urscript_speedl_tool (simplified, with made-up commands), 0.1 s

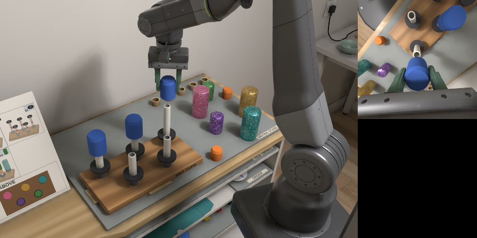R -12 604 929, 0 100 0, -100 0 3, 47. Base. Camera 839, 2 62 79, 100 -3 0

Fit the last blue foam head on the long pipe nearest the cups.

speedl(in_tool([0.049, -0.002, 0.010, 0.00, 0.00, 0.00]), a=5)
rq_move(147)
set_base([0.000, 0.000, 0.00])
